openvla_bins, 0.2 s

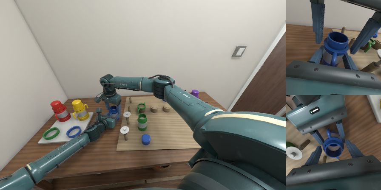R -191 98 628, -1 83 56, -93 -21 31, 77. L -192 128 649, 23 -27 94, 97 15 -20, 57. Base. Head -35 34. Camera 1334, 0 -83 -56

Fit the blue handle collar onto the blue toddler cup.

128 125 126 128 128 128 182 128 128 128 128 128 128 110 128 128 128 128 128
